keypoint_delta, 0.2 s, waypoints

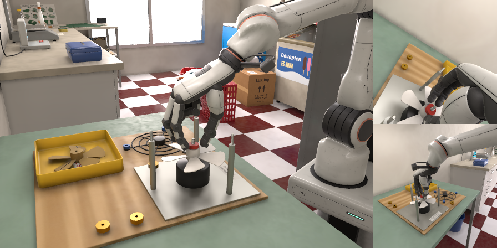R 20 328 715, -4 100 2, -98 -4 -18, 28, tips 22 42 177, 33 90 178, 9 93 178, -14 59 84, -31 58 76. Base. Camera 1272, 0 37 93, 100 0 0

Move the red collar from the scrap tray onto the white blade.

R497480503504501501495501497t500499500i500502500m501500500r500498504l501497505 B500500500
